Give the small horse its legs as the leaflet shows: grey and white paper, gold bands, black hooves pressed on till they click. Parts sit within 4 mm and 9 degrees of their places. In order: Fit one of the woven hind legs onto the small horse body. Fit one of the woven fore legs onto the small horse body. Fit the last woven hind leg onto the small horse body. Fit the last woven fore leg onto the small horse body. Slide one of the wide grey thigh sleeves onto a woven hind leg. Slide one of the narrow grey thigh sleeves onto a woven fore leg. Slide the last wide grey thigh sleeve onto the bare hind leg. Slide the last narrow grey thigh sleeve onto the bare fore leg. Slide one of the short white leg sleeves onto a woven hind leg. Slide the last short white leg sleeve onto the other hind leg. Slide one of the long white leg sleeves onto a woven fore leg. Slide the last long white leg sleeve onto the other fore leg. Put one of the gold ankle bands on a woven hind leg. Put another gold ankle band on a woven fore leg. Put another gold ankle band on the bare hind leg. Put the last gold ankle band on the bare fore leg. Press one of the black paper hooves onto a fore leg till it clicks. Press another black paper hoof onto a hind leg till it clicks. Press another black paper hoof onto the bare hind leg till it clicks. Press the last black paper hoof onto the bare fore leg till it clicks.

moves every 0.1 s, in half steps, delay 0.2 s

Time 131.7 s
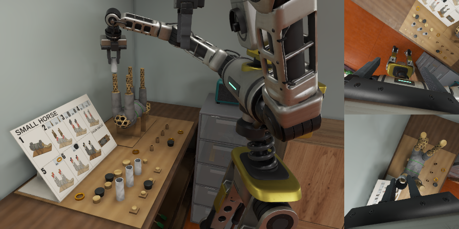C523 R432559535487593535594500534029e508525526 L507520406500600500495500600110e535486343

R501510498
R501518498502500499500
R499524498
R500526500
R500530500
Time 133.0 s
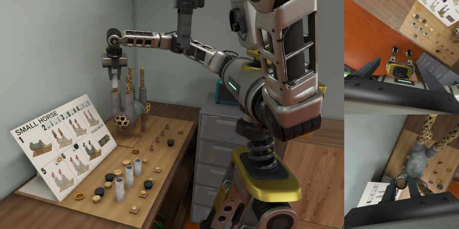C523 R432582535488593536594499534029e509535531 L507520406500600500495500600110e535486343

hold
hold
R500500500500500500516
hold
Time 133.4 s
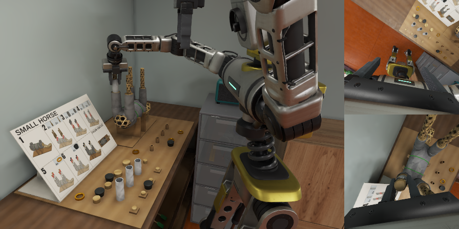C523 R432585535487593536594500534029e509535531 L507520406500600500495500600110e535486343

hold
hold
R501500496
R507498481
R516498462500498500500
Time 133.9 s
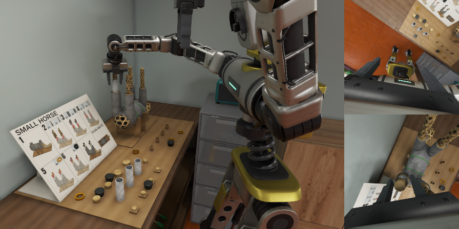C523 R432585535487593536594500534045e509535531 L507520406500600500495500600110e535486343

R528508439500496500500e511492507
R535522421498492501500e508494506
R537536416498490501500
R539548415500490500500
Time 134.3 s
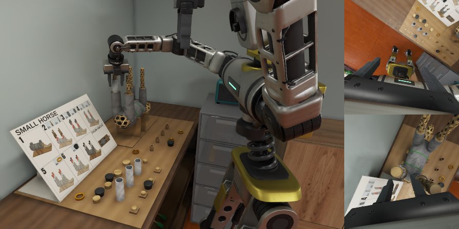C523 R436586525486592535593500536045e511534532 L507520406500600500495500600110e535486343

R540556417499488498500
R540558419499488498500
R539560421498488501500
R537562422498486501500
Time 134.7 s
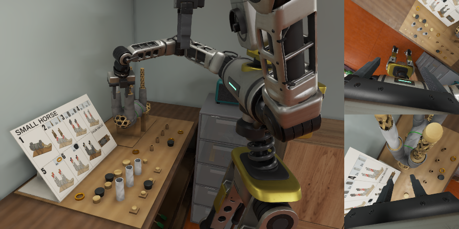C523 R445597506483593534590500544045e510537532 L507520406500600500495500600110e535486343

R538566424499486498500
R538566424499486498500e470514471
R538566426500486500500
R538566426500488500500
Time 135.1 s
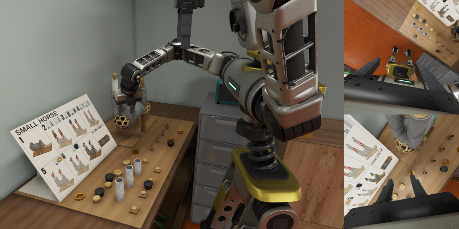C523 R453611489480593532585500553045e504541527 L507520406500600500495500600110e535486343

R537570428498488499500
R535570429498488499500
R534568433500490500500
R531562443500492500500
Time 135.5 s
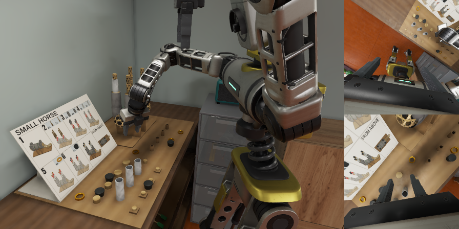C523 R462625473477593530579500561045e497548518 L507520406500600500495500600110e535486343

R521548460
R511530476e488514474
R505514490
R501504498
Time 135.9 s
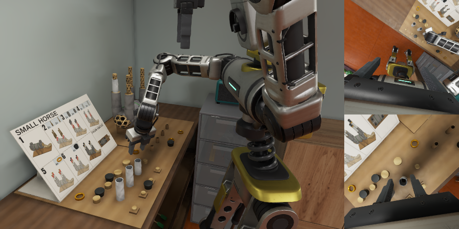C523 R467638462476593529576500564045e492555509 L507520406500600500495500600110e535486343

hold
hold
hold
R500520500500500500497
R501542502
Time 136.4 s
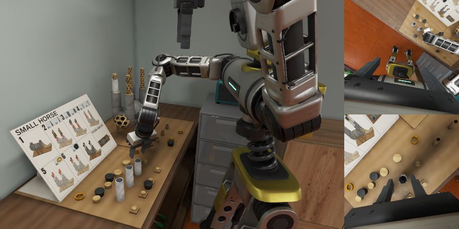C523 R468639461476593529577500564045e492555509 L507520406500600500495500600110e535486343

R501550502500500500497
R501548502
R501538502500500500497
R500526500
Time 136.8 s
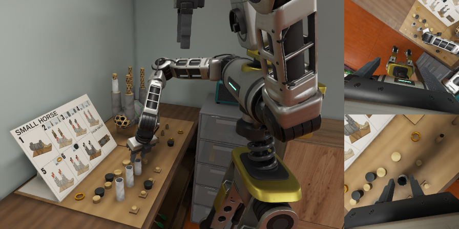C523 R468647462476593529577500564039e492561507 L507520406500600500495500600110e535486343

R500514500
hold
hold
R500498500500500500497
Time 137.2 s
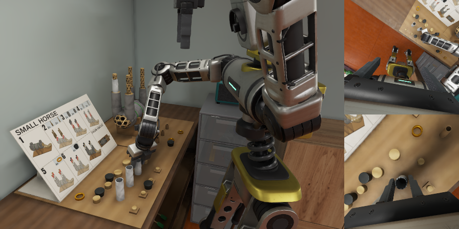C523 R468652462476593529577500564036e492563506 L507520406500600500495500600110e535486343

hold
R500500500500500500497
hold
R500500500500500500497
